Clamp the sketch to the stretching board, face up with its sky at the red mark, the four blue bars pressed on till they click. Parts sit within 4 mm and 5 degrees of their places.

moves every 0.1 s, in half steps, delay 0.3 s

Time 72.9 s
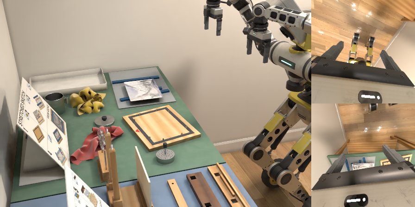C528 R568658735500600500539500408110e612631785 L609666659500600500461500592110e666624617

hold
B503500499
B512500496
B524500492
B535500488
B545499485
B553499482
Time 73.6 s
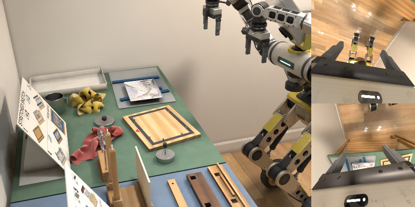C528 R566658735500600500538500408110e611631785 L606666659500600500462500592110e664624616

B559499479
B563499478
B565499478
B564498478
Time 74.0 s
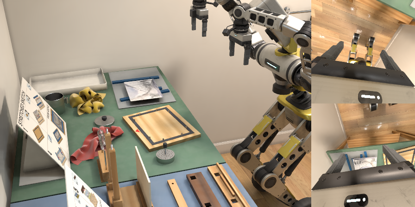C528 R548658733500600500534500406110e597631781 L584666655500600500466500594110e642624610

B561498479
B556499480
B550500483
B541500486
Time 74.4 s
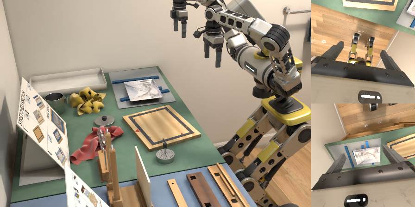C528 R523658731500600500527500404110e576631776 L554666651500600500473500596110e610624603

B531499489
B520499493
hold
hold
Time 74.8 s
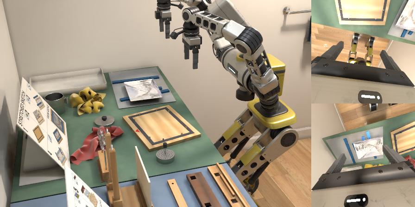C528 R505658731500600500522500403110e559631773 L532666650500600500478500597110e583624599

hold
hold
hold
hold
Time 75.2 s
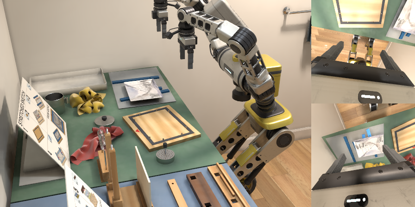C528 R503658732500600500521500402110e555631773 L529666650500600500478500598110e577624598

hold
R499500502
R502498505500502500500
R504496512499506502500
R504494518499508504500
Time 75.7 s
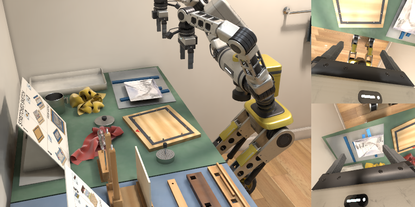C528 R503658732500600500522500402110e555631773 L529666650500600500478500598110e578624598

R507492524499510504500e521500512
R508490531497514503500e526500516
R511488536496518505500e529504521
R513490541495520507500e532508524
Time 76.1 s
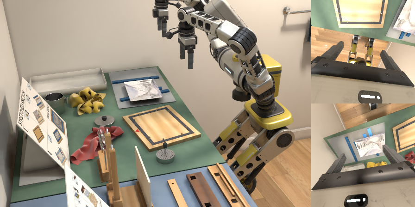C528 R503657735498600499517500401110e557631775 L529666650500600500478500598110e578624598

R516490544494520506500e536510525
R519492549492522506500e539512529
R520494552492524506500e541516529
R523496555490526505500e542522532
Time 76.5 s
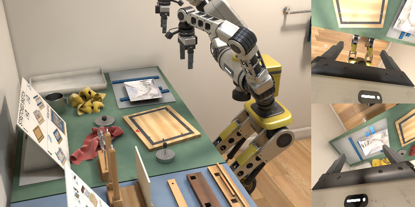C528 R506655743494600496503496400110e563632779 L529666650500600500478500598110e578624598

R525500555487526506500e541528534
R526504554485526505500e543532534
R526508552484526503500e539536533
R525514549482526502500e537540532
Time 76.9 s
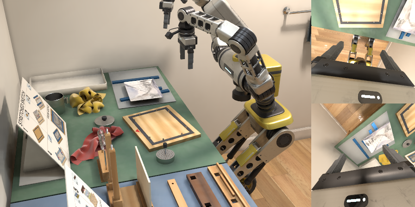C528 R510654755488599490485488402110e572636786 L529666650500600500478500598110e578624598

R524520547482524502500e535546534
R523524542480522502500e529550532
R520526535479520499500e524554530
R516530527479518499500e515558529
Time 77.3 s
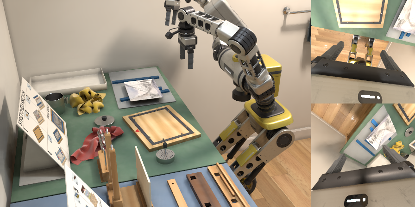C528 R516656766483596479467475409110e580644794 L529666650500600500478500598110e578624598

R510532520479516499500e510560527
R506534513478514496500
R503534503479510495500
R498534495480508495500e486554516
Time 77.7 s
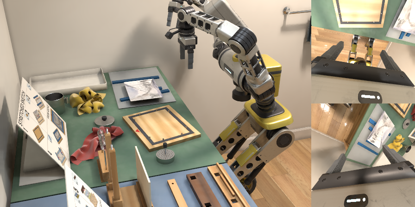C528 R519662773478592467454461420110e585656801 L529666650500600500478500598110e578624598

R491534488483506494500e476556515
R487534483486504493500e471552511
R481536476489502490500e466544507
R474542472492502487500e454542505
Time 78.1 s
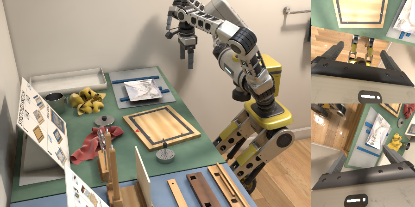C528 R519670774479586454447450432110e585669806 L529666650500600500478500598110e578624598

R466548469497502484500e449534501
R463548466503502484500e444524497
R462548463509502482500e441520492
R464546464512502483500e442512490
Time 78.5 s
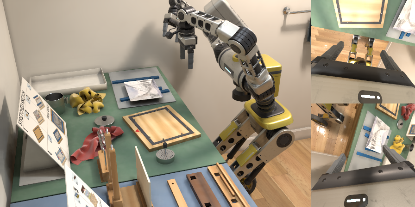C528 R515679768485584448441450437110e577680807 L529666650500600500478500598110e578624598

R468544465517502487500e445506487
R470538466519502488500e452498487 Le499498497
R473534469520502490500e455492482
R472528471524502492500e456484480
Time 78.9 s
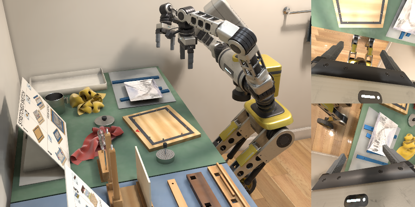C528 R507689760495589455434463434110e564684805 L529666650500600500478500598110e578624598

R475524474524504493500e458480481
R481520481520504497500e467484484
R484516484520504497500e473484486
R486512486522504499500e474480484
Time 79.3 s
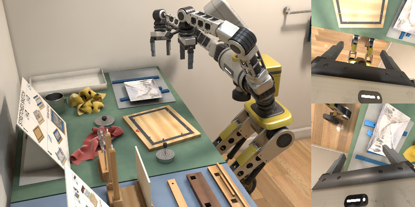C528 R501696753501595470431479431110e554682802 L529666650500600500478500598110e577624598

R487510489519502500500e479480486
R488508492516502502500e483482488
R489504494515504501500e485482488
R493502495513504500500e485486488
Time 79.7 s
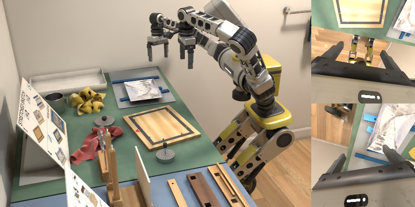C528 R498699750502599486429491430110e547678798 L529666650500600500478500598110e577624598

R494502498510502501500e492488493
R496502499508500501500
R496500499506502502500
hold
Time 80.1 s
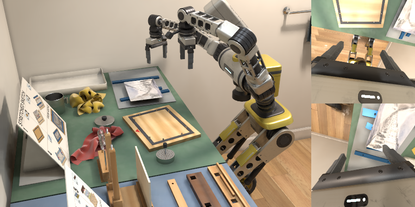C528 R496700749501600497427498432110e544675795 L529666650500600500478500598110e577624598

hold
hold
R496504501500502500500 L492510506500492500500
R490506503500504500500 L483520513500482500500
R484510503499508497500 L474530520501474498500
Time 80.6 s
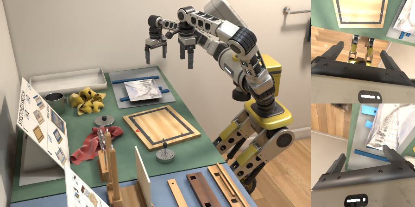C528 R495700748500600500427500432110e543673794 L529666650500600500478500598110e577624598

R482512504499512497500 L469534527501468498500
R479512505500512500500 L466538530500464500500e478500537
R479512505500512500500 L464542530500462500500e478502537
R478514503498512499500 L464542530503462499500e477506536
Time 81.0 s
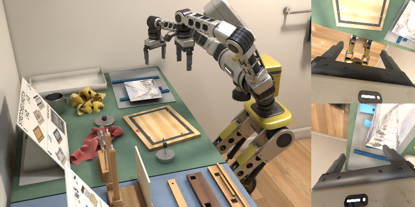C528 R493702749500600500424500435110e542674794 L526670652501600500467500594110e575625601

R478514503498512499500 L464542530503464499500e475508536
R477514505498512499500 L464542530500464500500e472510537
R477514505498514499500 L464542530500462500500e472512537
R477514505500514500500 L462542529503462499500e474514537
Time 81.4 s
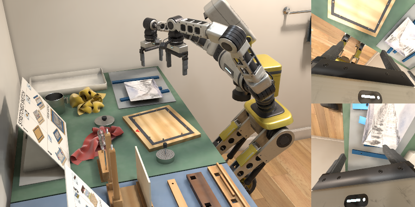C528 R488705749501600499418500442110e541674793 L518679659502600501442500581110e569625609

R480512503500512500500 L462540529502462501500
R478512503497512501500 L464542530502462501500
R477514505497512501500 L464542530502462501500
R479514505498512499500 L464542530502464501500e465532528
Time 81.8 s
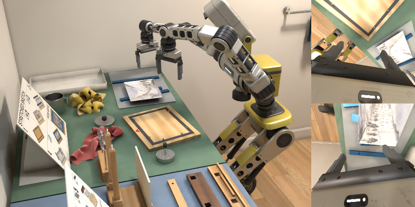C528 R483708750502600498413501451110e539674791 L509688665502600502421500561110e563628617

R480514503500514500500 L464540530502464501500e459540520
R478512503500514500500 L462542531502462501500e459542520
R477512505498512499500 L462542531502462501500e462544523
R477514505498512499500 L464542530502464501500e465548522
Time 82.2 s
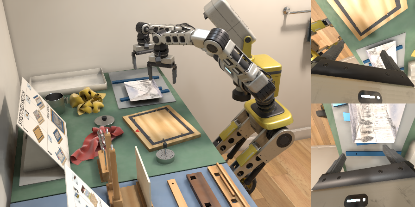C528 R479711751502600496409500459110e537675790 L501698671501600503407500536110e556634624

R478514503498512499500 L464542530502464501500e465552522
R478512503500512500500 L464540530502464501500e467554522
R480512503500512500500 L467538527502466501500e474550527
R484510503498510499500 L473530522502472501500e483542524
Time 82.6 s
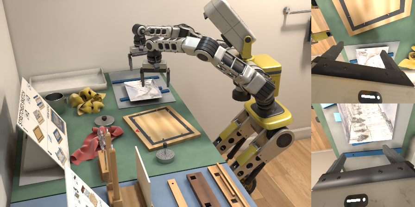C528 R474714752502600495405500468110e534675788 L493707678500600505400500508110e547644629

R489506502497506501500 L479522516502478501500e486534516
R493504502 L488512509
hold
L500500500499500502500
